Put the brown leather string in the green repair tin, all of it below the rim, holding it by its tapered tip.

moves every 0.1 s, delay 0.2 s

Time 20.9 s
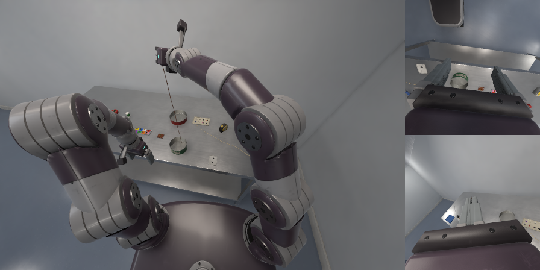C550 R461550396447519583583529547001e529542290 L429646331500600500403500524094e447539287

hold
hold
hold
hold
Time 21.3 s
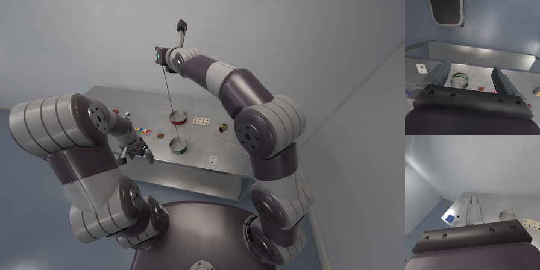C550 R461550396447519583583529547001e529542290 L429646331500600500403500524094e447539287

hold
hold
hold
hold
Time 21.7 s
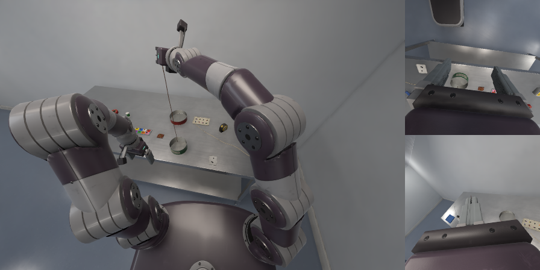C550 R461550396447519583583529547001e529542290 L429646331500600500403500524094e447539287

hold
hold
hold
hold
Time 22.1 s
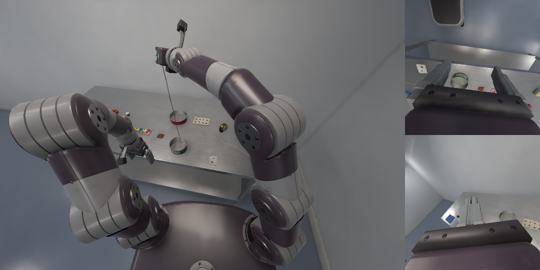C550 R461550396447519583583529547001e529542290 L429646331500600500403500524094e447539287

hold
hold
hold
hold
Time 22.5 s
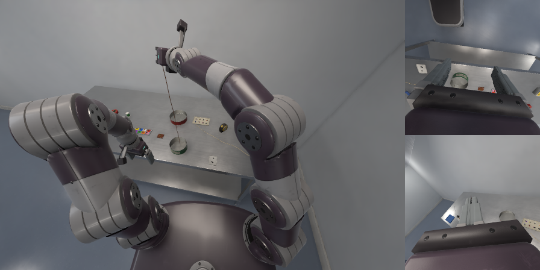C550 R461550396447519583583529547001e529542290 L429646331500600500403500524094e447539287

hold
hold
hold
hold
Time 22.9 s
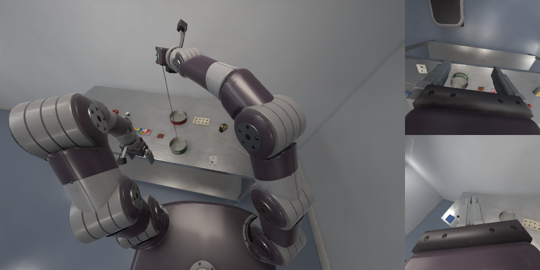C550 R461550396447519583583529547001e529542290 L429646331500600500403500524094e447539287

hold
hold
hold
hold
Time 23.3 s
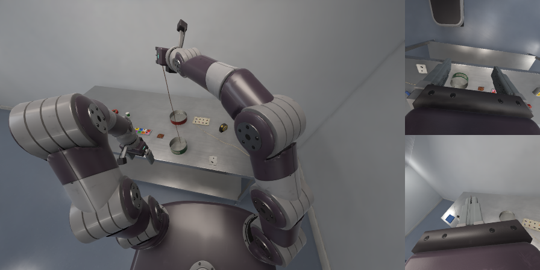C550 R461550396447519583583529547001e529542290 L429646331500600500403500524094e447539287

hold
hold
hold
hold
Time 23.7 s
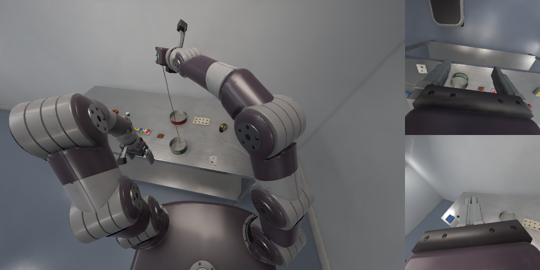C550 R461550396447519583583529547001e529542290 L429646331500600500403500524094e447539287

hold
hold
hold
hold
